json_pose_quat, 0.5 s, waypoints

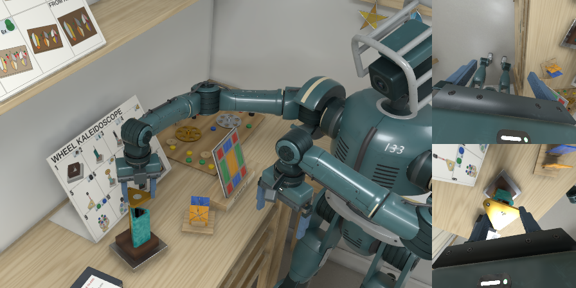R 544 -404 227, 0 -1 -100, -88 47 0, 62. L 415 -31 341, 0 0 -100, 0 -100 0, 110. Base. Camera 1119 415 1145, -58 -55 -60, -72 69 6
{"right": {"position": [0.544, -0.404, 0.227], "rotation": [0.003, 0.515, -0.857, 0.002], "gripper": 0.062}, "left": {"position": [0.415, -0.031, 0.341], "rotation": [0.000, -1.000, 0.000, 0.000], "gripper": 0.110}, "base": [0.000, 0.000, 0.000]}

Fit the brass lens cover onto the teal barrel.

{"right": {"position": [0.544, -0.404, 0.211], "gripper": 0.052}}
